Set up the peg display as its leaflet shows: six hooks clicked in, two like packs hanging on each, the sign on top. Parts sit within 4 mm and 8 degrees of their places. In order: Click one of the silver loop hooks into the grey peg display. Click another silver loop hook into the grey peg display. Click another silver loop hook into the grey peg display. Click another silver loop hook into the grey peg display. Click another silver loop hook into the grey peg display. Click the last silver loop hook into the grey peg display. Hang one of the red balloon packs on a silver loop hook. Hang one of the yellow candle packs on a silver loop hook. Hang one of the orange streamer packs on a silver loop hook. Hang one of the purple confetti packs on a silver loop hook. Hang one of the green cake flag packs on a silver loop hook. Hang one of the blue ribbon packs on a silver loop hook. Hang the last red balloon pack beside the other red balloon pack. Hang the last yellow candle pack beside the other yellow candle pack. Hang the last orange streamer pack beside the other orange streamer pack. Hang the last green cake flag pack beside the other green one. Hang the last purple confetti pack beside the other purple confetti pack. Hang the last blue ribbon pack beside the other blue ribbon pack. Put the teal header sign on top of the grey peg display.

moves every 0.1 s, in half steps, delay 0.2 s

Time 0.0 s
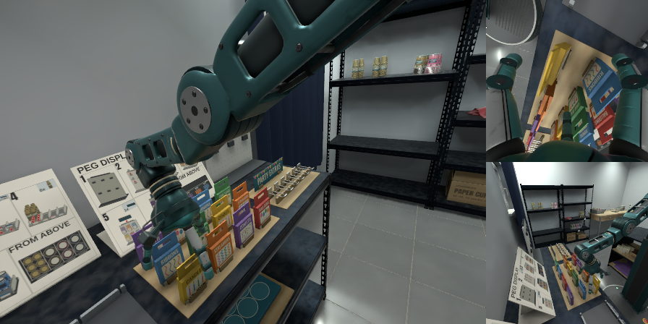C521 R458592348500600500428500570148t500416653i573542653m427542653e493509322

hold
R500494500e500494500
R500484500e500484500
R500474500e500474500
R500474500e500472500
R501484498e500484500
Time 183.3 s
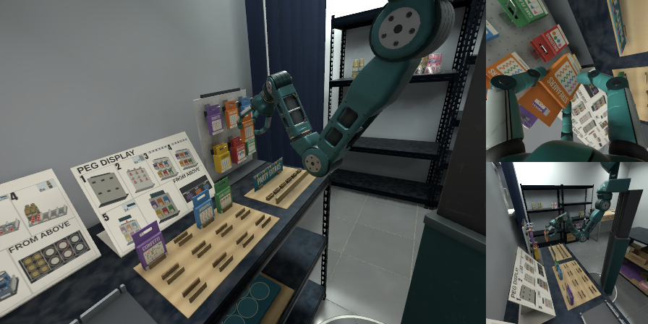C521 R503550472451579537478530407064t500454652i524514649m460523652e552564401

R484462575
R474480554
R468492532
R477500513
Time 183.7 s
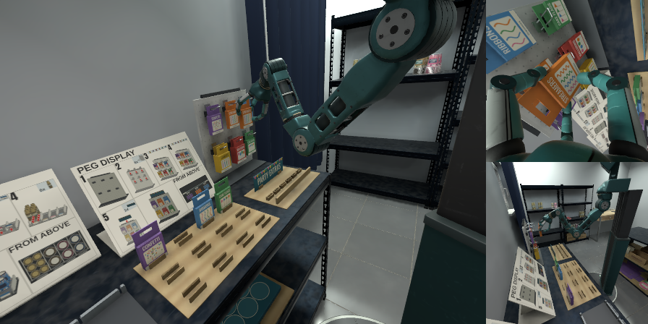C521 R502541489451579537478530407064t500454652i524514649m460523652e548554416

hold
hold
hold
R493500508
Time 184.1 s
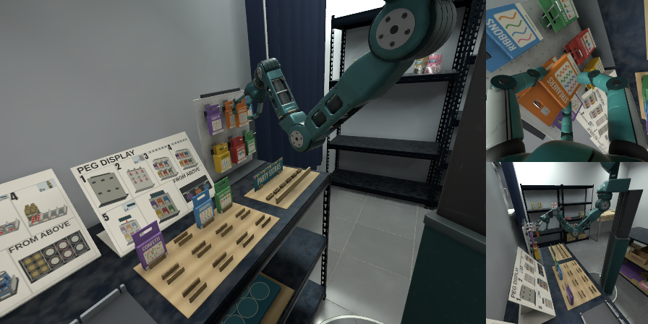C521 R498540492451579538478531407064t500454652i524514649m460523652e545551418

R485500514502500501500
R482502517502498501500
R482504515
R484506516
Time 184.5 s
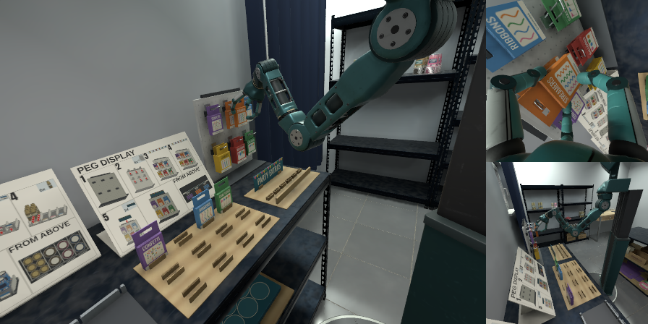C521 R496540494451578538478531408064t500454652i524514649m460523652e545550419

R485506514
R485506512
R486506510
R490504505m517492497
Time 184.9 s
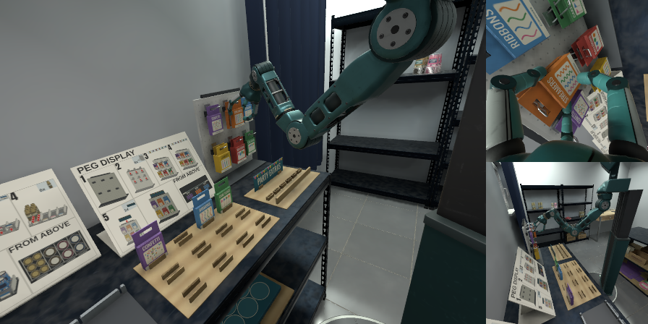C521 R493542497451578538479531407064t500454652i524514649m460523652e544548420

Rm517492497
Rm517492497
Rm517492497
Rt500509499m513494498
Rt500503500m504498500
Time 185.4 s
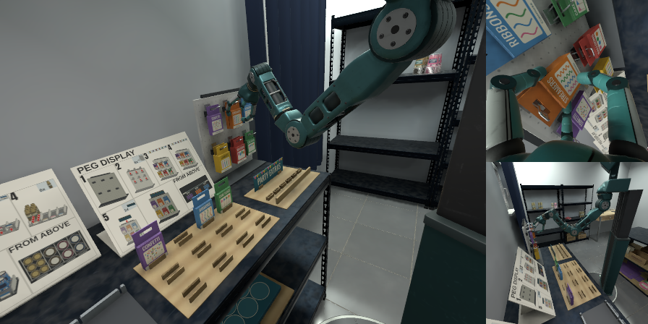C521 R491542498451578538479531408064t500454652i524514649m460523652e543548420

R500502500t500499500m499500500
Rt500499500i501501500
Rt500499500i502501500m499501500
Rt500498500i503502500m499501500
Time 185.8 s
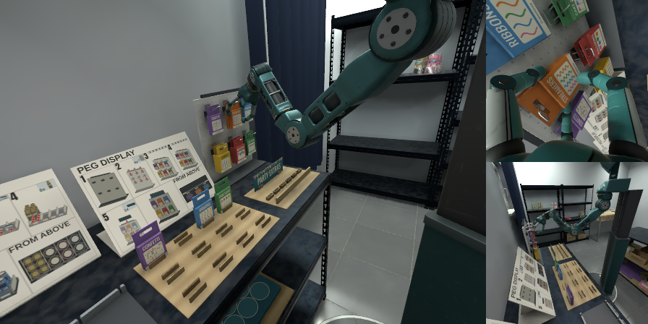C521 R491543498451578538479531408067t500452652i524514649m458525652e543548420

Rt500495500i508504501m496503500
Rt500492500i515509503m494504500
Rt500495500i517510503m496503500
Rt500499500m499500500
R503498499t500503500i507504500m502499500
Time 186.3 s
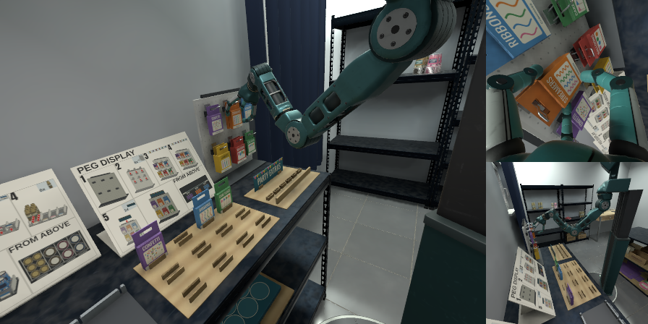C521 R491543498451578538479531408083t500445652i535520651m453527652e543548420

R515494488
R530490474500498500500i502501500m502499500
R547490454
R552496437
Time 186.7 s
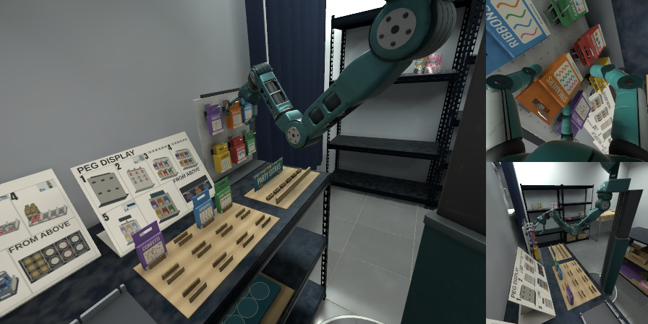C521 R492542497451578538479532408089t500447652i544525652m454527652e543548420

R529518419498500499500
R498542409
R479558405
R470562406
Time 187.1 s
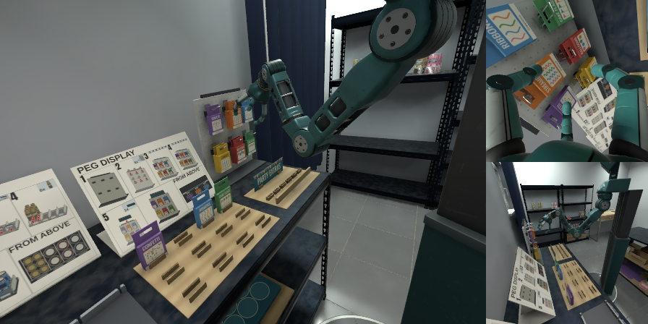C521 R501542485450578538479532407088t500447652i545526652m454526652e547555414

R469562410
R470562412
R470562412
R466562411498500499500
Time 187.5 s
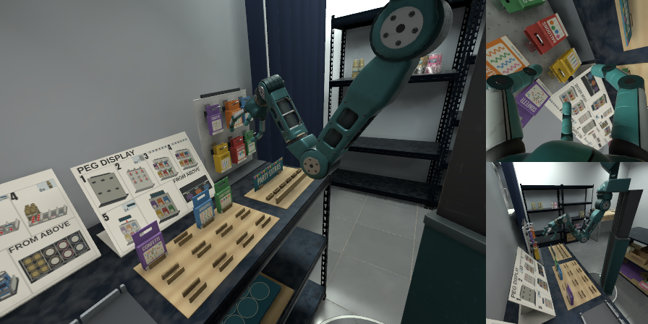C521 R495555465450578538479531407088t500448652i545526652m454526652e550566397

R466562411
R467562413
R467564413
R467564413
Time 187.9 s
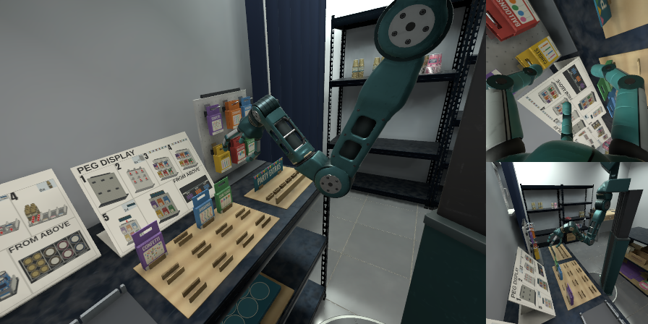C521 R488568446451579538479531407088t500448652i545526652m454526652e555571382

R470560419
R476558427
R483550450498502499500
R490540473
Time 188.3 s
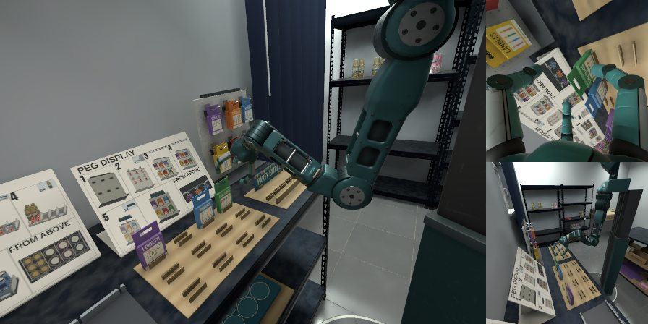C521 R482581428451578538479531407088t500448652i545526652m454526652e561574373

R497524491
R501510498500498500500
hold
R500498500
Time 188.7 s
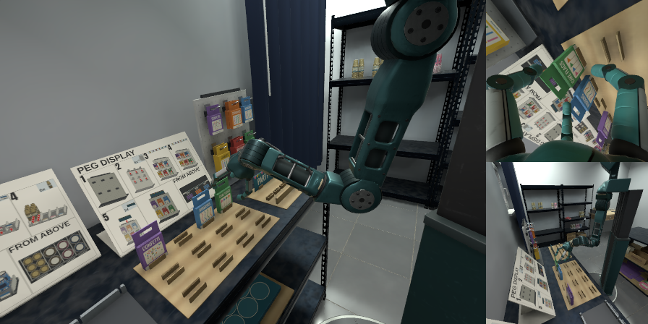C521 R479589421451579538478531407088t500448652i545526652m454526652e563575371

hold
hold
R492518504
R487536508500502500500
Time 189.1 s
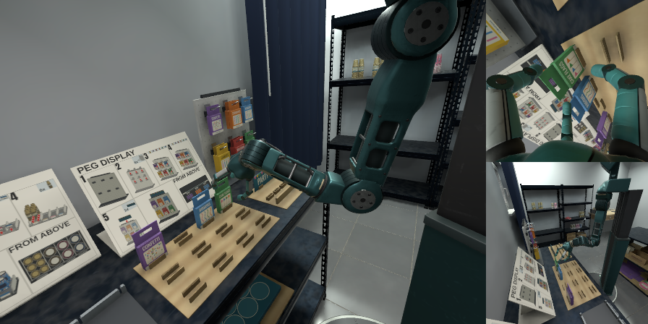C521 R479589421451579538479531407088t500448652i545526652m454526652e564575371

R486544510
R486544510t500503500i498499500m502499500
R489538509t500508500i493496500m507496500
R492530506t500501500i498499500m502499500
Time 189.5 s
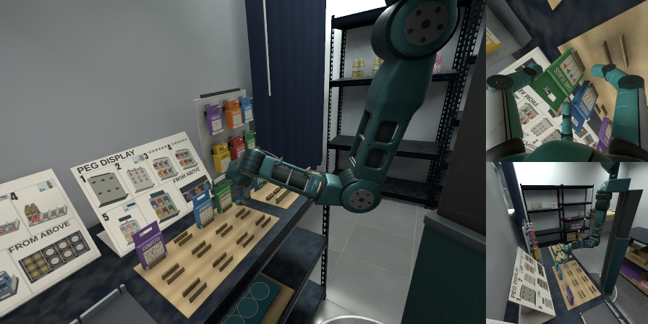C521 R476598423451579538478531408088t500448652i545526652m455526652e563574371

R497516501t500505499i493496499m507496499
R500508500t500509499i489494498m512493498
Rt500512498i486492497m515492497
hold
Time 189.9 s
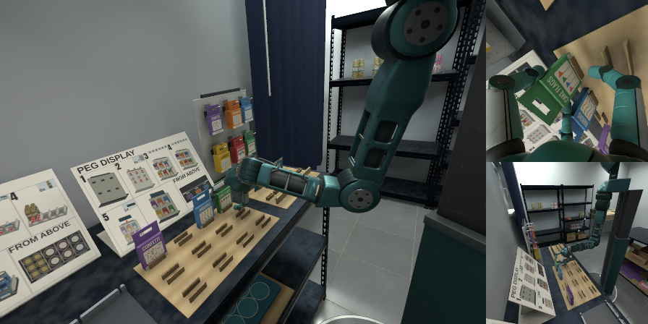C521 R475602423451579538478531408078t500452652i539523652m458524652e563574371

Rt500515498i492495499m516491497
Rt500514498
R500498500
R503482499
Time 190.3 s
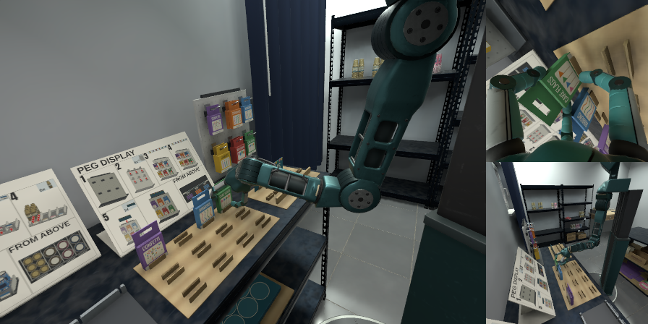C521 R475602423451578538478531408065t500454652i525515650m460523652e563574371

R503462503
R512448521
R524446544
R540460570
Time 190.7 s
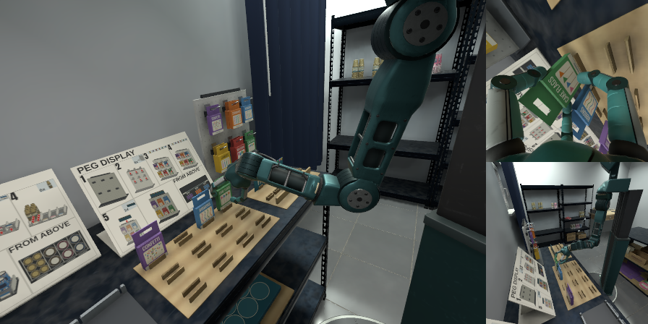C521 R476597424451579538478531408064t500454652i524514650m459523652e562574371

R550476590
R556486598
R556488598
R556490598
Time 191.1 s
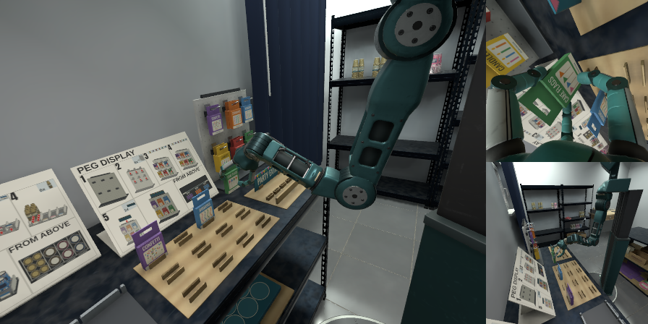C521 R485589440451579538478531407064t500454652i524514650m459523652e563574374

R554490598
R554490598
R555490600
R556490598
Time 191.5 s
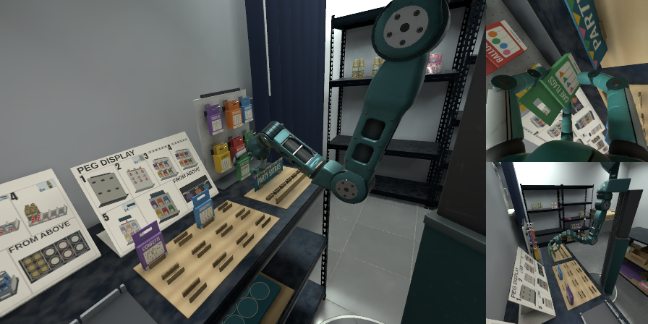C521 R498587463451579537478531407064t500455652i524514650m459523652e564573382

R556490598
R556488598
R554490600
R552490599
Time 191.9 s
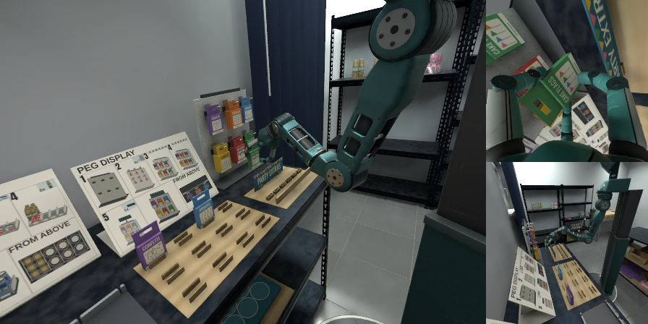C521 R509585484451579537478531407064t500455652i524514650m459523652e564571393

R547490600
R530490594
R510492585
R486496561
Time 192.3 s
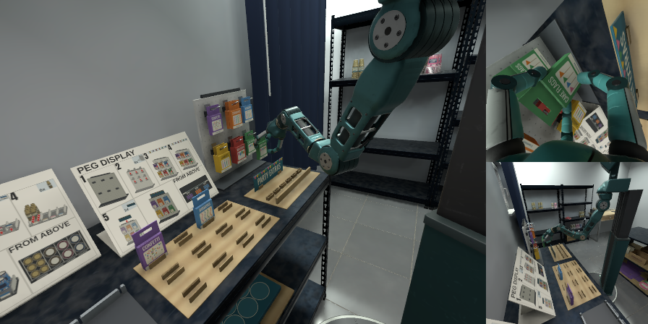C521 R518583503451579538478531407064t500455652i524514650m459523652e564566404

R471498537
R477500513
R491498503
hold
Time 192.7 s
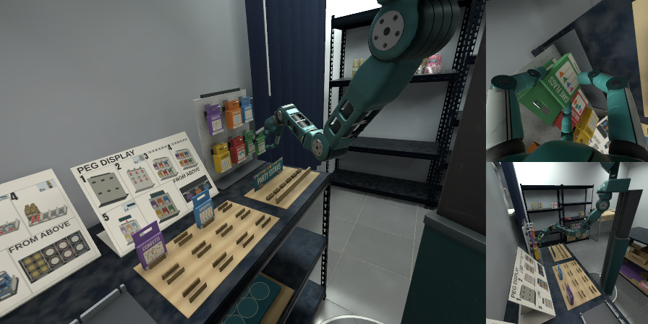C521 R515583514451579538478531407064t500455652i524514650m459523652e562559416

hold
R492500506
R481502513502498501500
R478502516
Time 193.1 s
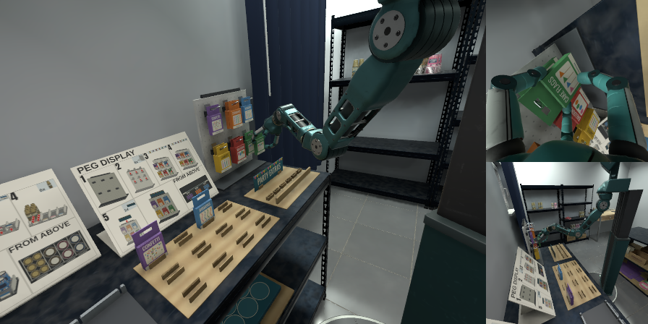C521 R515582514451579538478531408064t500455652i524514650m459523652e561559416

R480504515
R483506513
R485506514
R485508512
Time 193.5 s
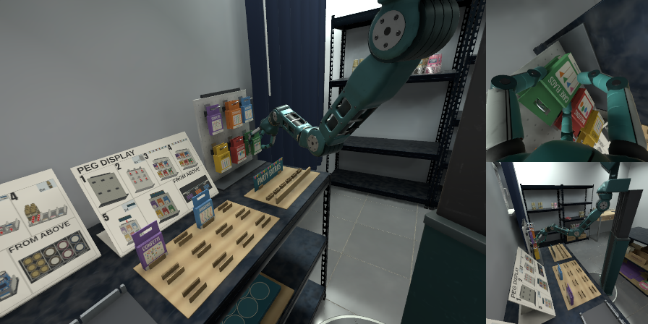C521 R511583518451578538479532408064t500455652i524514650m459523652e559556419

R486506510
R490504505
hold
R500498500
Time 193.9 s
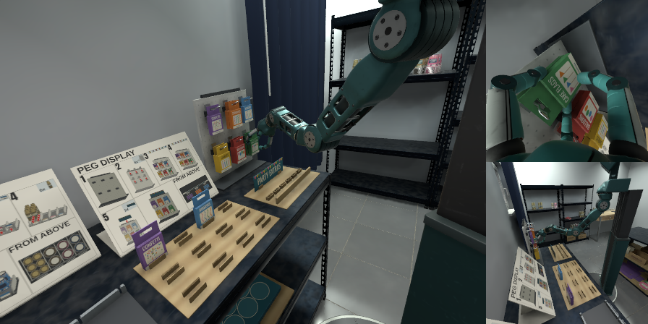C521 R508585520451578538479532408064t500455652i524514650m459523652e557554421

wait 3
R500502500t500506499m509495499
Rt500500499m500500501
Rt500499500i501501500m499500500
Rt500499500i502501500m499501500
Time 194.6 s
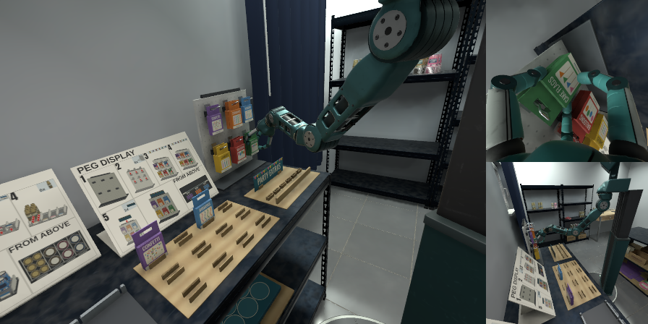C521 R508585520451578538479532408064t500454652i524514650m459524652e557553421

Rt500499500i503502500m499501499
Rt500498500i503502500m498501499
Rt500492500i512507502m494504500
Ri517510502
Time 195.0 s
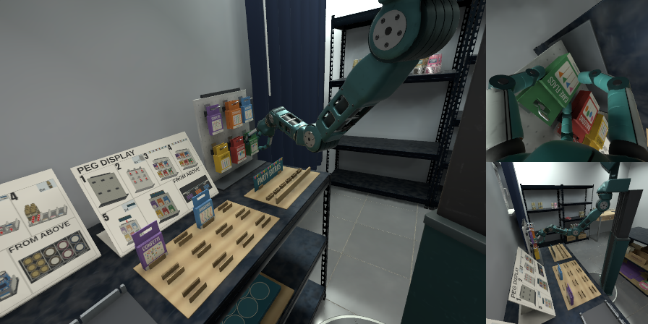C521 R508585520451578538479532408069t500452652i526515650m457525652e557553421

Rt500497500i515509502m497502500
R503500499t500502500m501499500
R515494488500498500500i504503500m503498500
R529488476i502501500
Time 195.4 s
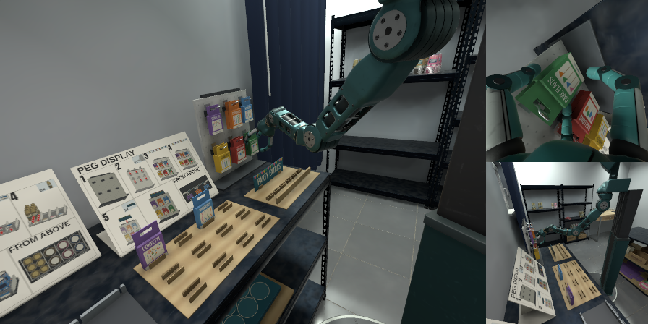C521 R508585520451578538479532408090t500445652i542524652m452528652e557554421

R543484457
R547482442
R520486420
R485492405
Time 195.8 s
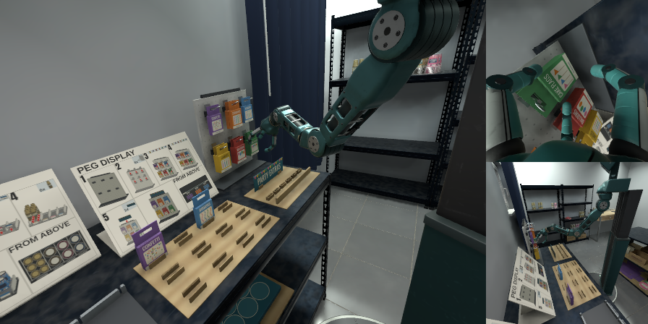C521 R513583515451578538479532407089t500447652i544526652m454527652e560558417

R459496400
R448498401
R443500403
R443502405
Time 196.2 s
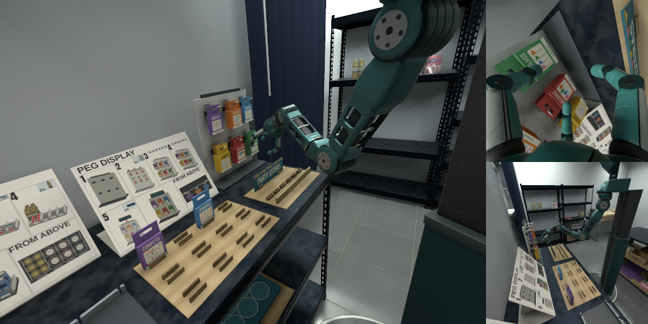C521 R513580497451578538479532408088t500447652i545526652m454526652e562567403

R443502405
R445502404
R445500406
R445500406
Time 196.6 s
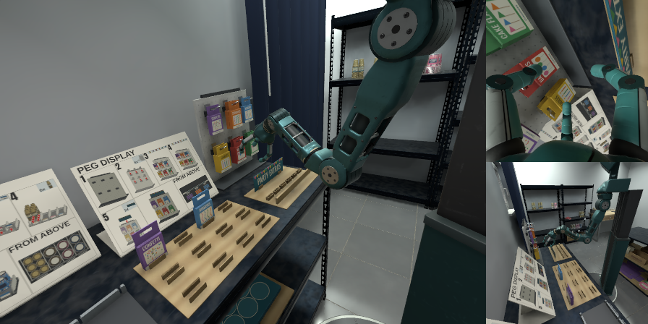C521 R499581474451578538479532408088t500447652i545526652m454526652e561571388

R445500406
R445502406498500499500
R445500406
R445500406
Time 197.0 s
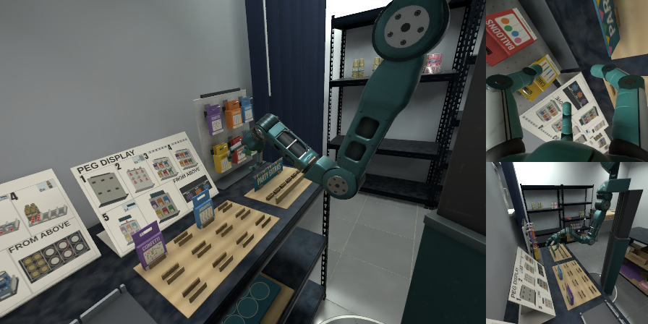C521 R489580456451578538479532408088t500447652i545526652m454526652e560573382

R445500406
R445502406
R445500406
R444500408
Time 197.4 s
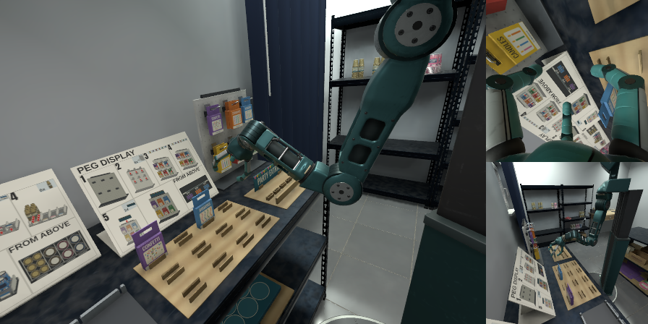C521 R478581436451578538479532408088t500447652i545526652m454526652e556572377

R444500408
R445502406498500499500
R445500406
R445500406
